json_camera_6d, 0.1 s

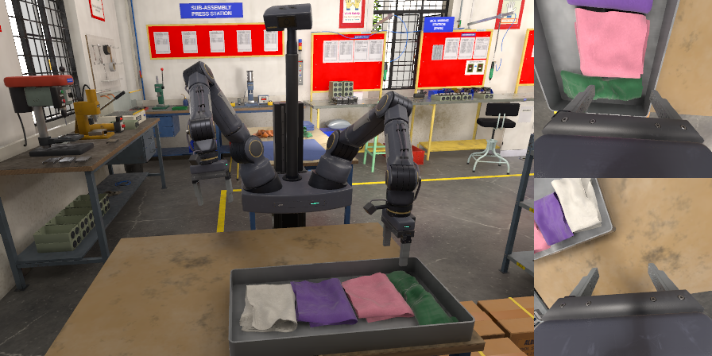R -164 69 1095, 15 97 18, -98 11 19, 90. L 370 213 1000, 3 95 31, -8 -31 95, 100. Base. Camera 665, -3 -95 -32
{"right": {"position": [-0.164, 0.069, 1.095], "rotation": [-0.163, 0.207, -0.965, -0.975, 0.115, 0.189], "gripper": 0.090}, "left": {"position": [0.370, 0.213, 1.000], "rotation": [-0.996, 0.055, -0.067, -0.081, -0.309, 0.948], "gripper": 0.100}, "base": [0.000, 0.000, 0.000]}

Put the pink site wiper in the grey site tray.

{"right": {"position": [-0.164, 0.069, 1.095], "rotation": [-0.163, 0.206, -0.965, -0.975, 0.114, 0.189], "gripper": 0.090}, "left": {"position": [0.379, 0.180, 1.020], "rotation": [-0.996, 0.055, -0.068, -0.082, -0.313, 0.946], "gripper": 0.100}, "base": [0.000, 0.000, 0.000]}
